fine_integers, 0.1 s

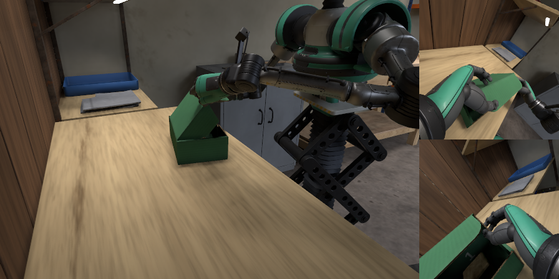R 500 -49 973, 83 48 -28, 53 -84 15, 3, tips 18 40 123, 24 60 126, 6 57 125, -10 43 56, -22 42 51. L 481 142 1048, -30 -82 -50, -95 33 3, 50, tips 15 -14 124, 24 -80 125, 6 -79 125, -10 -40 66, -21 -39 59. Base. Camera 643 912 1241, -18 -90 -40, -98 20 -1
49959,-4877,97289,-22223,-7787,-17309,273,1803,4047,12328,2392,5979,12612,611,5659,12491,-1014,4326,5574,-2180,4173,5073,48064,14192,104793,12750,-17599,7083,5011,1470,-1443,12432,2369,-7980,12527,629,-7927,12540,-958,-4024,6577,-2122,-3896,5947,0,0,0

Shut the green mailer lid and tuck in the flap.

50005,-4841,97182,-22202,-7848,-17272,0,1582,4559,12159,2275,5380,12441,606,5547,12448,-1028,4355,5560,-2136,4170,5073,48061,14118,104635,12851,-17627,7176,5069,1492,-1402,12430,2365,-8048,12531,584,-7961,12560,-963,-4016,6523,-2099,-3896,5949,3,15,-1
